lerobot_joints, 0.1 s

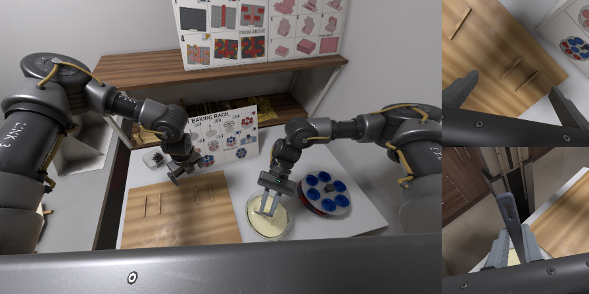R joints 78 39 -105 119 -60 38 17, 248 -159 986, -77 36 -53, 43 90 0, 20. L joints 95 14 -119 116 -63 -7 -131, 421 121 932, 0 0 -100, 65 -76 0, 110. Torso joints 822. Base. Head -3 53. Camera 125 -2 1509, 60 -3 -80, -4 -100 0
{"right_j1.pos": 78.2, "right_j2.pos": 39.2, "right_j3.pos": -105.0, "right_j4.pos": 119.3, "right_j5.pos": -59.8, "right_j6.pos": 37.6, "right_j7.pos": 16.7, "right_grip.pos": 19, "left_j1.pos": 95.2, "left_j2.pos": 14.1, "left_j3.pos": -118.6, "left_j4.pos": 116.1, "left_j5.pos": -63.1, "left_j6.pos": -7.1, "left_j7.pos": -130.6, "left_grip.pos": 100, "t1.pos": 821.8, "forward.pos": 0.0, "left.pos": 0.0, "turn_left.pos": 0.0, "pan.pos": -2.5, "tilt.pos": 53.1}

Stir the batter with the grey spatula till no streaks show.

{"right_j1.pos": 75.4, "right_j2.pos": 43.9, "right_j3.pos": -104.7, "right_j4.pos": 127.8, "right_j5.pos": -58.2, "right_j6.pos": 32.4, "right_j7.pos": 19.7, "right_grip.pos": 0, "left_j1.pos": 95.2, "left_j2.pos": 14.0, "left_j3.pos": -118.6, "left_j4.pos": 116.0, "left_j5.pos": -63.2, "left_j6.pos": -7.1, "left_j7.pos": -130.6, "left_grip.pos": 100, "t1.pos": 821.9, "forward.pos": 0.1, "left.pos": 0.0, "turn_left.pos": 0.0, "pan.pos": -2.5, "tilt.pos": 53.1}
